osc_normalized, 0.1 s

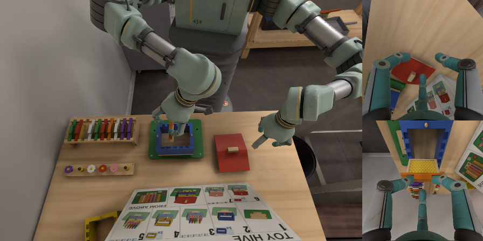R 543 -48 190, 10 -37 -92, 96 -22 19, 35, tips 0 -28 147, 24 15 147, -17 10 144. L 487 289 104, 0 0 -100, 21 98 0, 59, tips 0 38 146, 33 -19 147, -33 -19 147. Base. Camera 779 73 705, -44 -14 -89, -24 97 -3

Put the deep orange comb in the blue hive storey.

[-0.010, 0.055, -0.001, 0.000, 0.000, 0.000, 0.73, 0.000, 0.000, 0.000, 0.000, 0.000, 0.000, 0.000, 0.000, 0.000, 0.000, 0.000, 0.000, 0.000, 0.000, 0.000, 0.15, 0.000, 0.000, 0.000, 0.000, 0.000, 0.000, 0.000, 0.000, 0.000, 0.000, 0.000, 0.000]
